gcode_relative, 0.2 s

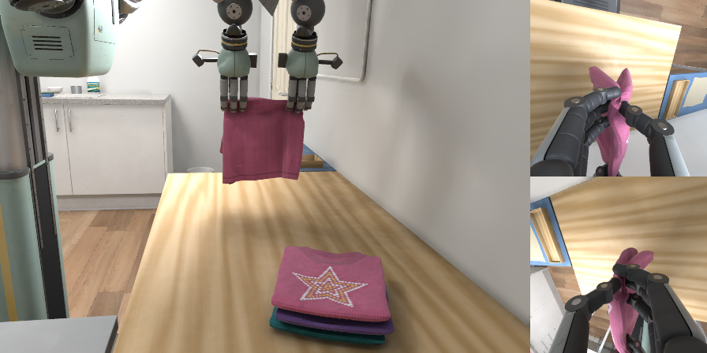R 607 -51 297, 0 35 -94, 0 -94 -35, 2, tips 0 -5 142, 23 1 144, 0 14 147, -23 6 144. L 445 -50 295, 0 35 -94, 0 94 35, 5, tips 0 8 143, 23 -6 144, 0 -14 147, -23 -8 145. Base. Camera 416 -1094 398, 11 96 -27, 99 -10 3

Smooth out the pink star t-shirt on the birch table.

T1 G91 G1 X0.0 Y0.0 Z0.0 A0.0 B0.0 C0.0 S0.5
T2 G91 G1 X0.0 Y0.0 Z0.0 A0.0 B0.0 C0.0 S0.0
M100 (base) 3.5 -9.0 -0.4
